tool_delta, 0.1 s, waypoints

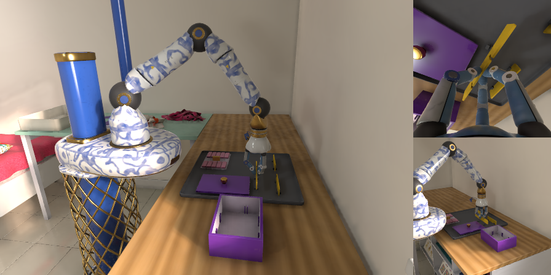R 181 449 887, 0 100 2, 98 0 -19, 0, tips 0 -9 146, 6 4 144, -4 4 145. Base. Camera 509, -1 32 95, 100 4 0

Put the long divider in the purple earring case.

R500500464500499500539t500529479i468480468m532479466 B500501500
